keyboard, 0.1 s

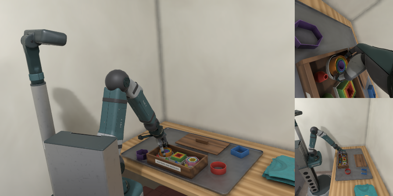R 39 729 1390, 24 97 -5, 23 0 97, 43, tips 15 7 124, 15 86 125, 7 43 66. Camera 780, -2 29 96, 100 8 0

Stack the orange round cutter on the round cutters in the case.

> f1 w1 x15
